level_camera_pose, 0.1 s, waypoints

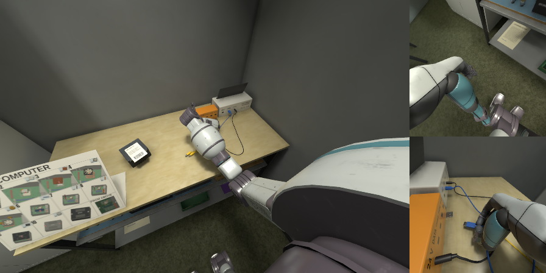R 47 680 661, 6 90 43, 99 0 -13, 0, tips 24 46 134, 28 66 136, 9 55 83. L -233 845 -151, 47 88 7, 88 -47 6, 119, tips 21 14 152, 30 -130 154, 6 -130 154. Base. Head -31 49. Camera 1496, 0 76 66, 100 0 0
R512670415506590543599500487000t500500500i500500500m500500500 L442711212547588507588453506119t500500500i500500500m500500500 B500500500 E500500

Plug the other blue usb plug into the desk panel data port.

R511669416503590543600500492000t500503498i501497499 L442711212546588508588453506119 E501500
